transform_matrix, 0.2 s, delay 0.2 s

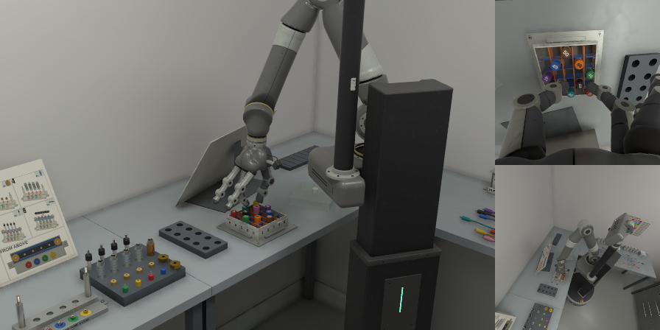R 230 318 108, -2 6 -100, -42 91 6, 32, tips 0 -28 176, 30 124 157, 0 26 178, -30 124 157. Camera -1583 871 976, 89 -26 -37, -28 -96 1
matrix: -0.910 -0.415 -0.017 0.230 -0.415 0.908 0.057 0.318 -0.009 0.059 -0.998 0.108; gripper: 0.032; thumb: 0.000 -0.028 0.176; index: 0.030 0.124 0.157; middle: 0.000 0.026 0.178; ring: -0.030 0.124 0.157

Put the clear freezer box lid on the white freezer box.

matrix: -0.993 -0.121 0.002 0.283 -0.121 0.992 0.044 0.247 -0.007 0.044 -0.999 0.108; gripper: 0.109; thumb: 0.000 -0.071 0.176; middle: 0.000 0.069 0.178; ring: -0.030 0.125 0.157
